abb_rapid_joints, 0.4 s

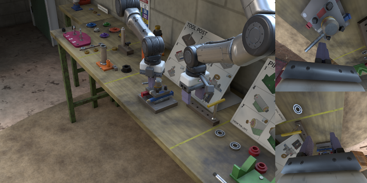R joints -29 54 -65 121 -9 -63 -6, -21 -247 179, 0 0 -100, -100 8 0, 51. L joints 1 13 -105 96 -2 -83 -40, -41 -23 133, 0 0 -100, 58 -81 0, 0. Torso joints 710. Base. Camera -717 -904 818, 47 69 -55, 82 -57 -1
T_ROB_R: MoveAbsJ [-28.9,53.7,-65.1,121.1,-9.1,-63.2,-6.0], vmax, fine, tool0;
T_ROB_R: g_MoveTo 50.5;
T_ROB_L: MoveAbsJ [1.4,12.5,-104.8,95.7,-1.6,-83.1,-39.6], vmax, fine, tool0;
T_ROB_L: g_MoveTo 0.0;
Set_torso [709.9];
Set_base [0.0,0.0,0.0];

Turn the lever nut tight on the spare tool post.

T_ROB_L: MoveAbsJ [1.9,14.8,-105.7,107.7,-1.8,-92.6,-39.1], vmax, fine, tool0;
T_ROB_L: g_MoveTo 42.1;
Set_base [0.0,-0.2,0.0];
